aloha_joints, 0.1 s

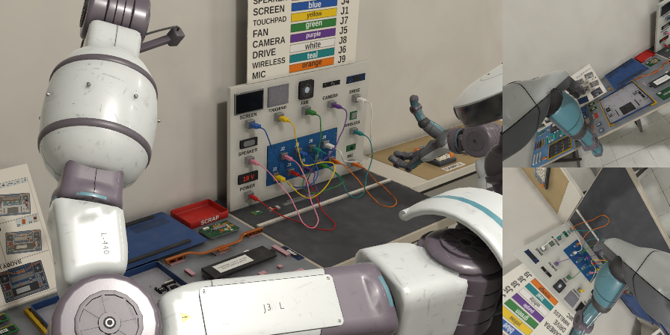R joints 46 26 24 122 41 -71 155, 754 -478 281, 92 26 31, 36 -20 -91, 119, tips 21 -45 130, 29 160 130, 6 160 131. L joints 129 77 -55 110 86 -98 30, 609 461 482, 0 0 -100, -100 0 0, 119, tips 21 14 152, 30 -130 154, 6 -130 154. Torso joints 380. Base. Camera -397 959 887, 72 -58 -38, -63 -78 1
[2.251, 1.352, -0.965, 1.919, 1.506, -1.706, 0.530, 1.00, 0.021, 0.014, 0.152, 0.030, -0.130, 0.154, 0.006, -0.130, 0.154, 0.796, 0.451, 0.421, 2.124, 0.717, -1.245, 2.701, 1.00, 0.021, -0.045, 0.130, 0.029, 0.160, 0.130, 0.006, 0.160, 0.131, 0.380, 0.000, 0.000, 0.000]

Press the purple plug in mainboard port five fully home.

done
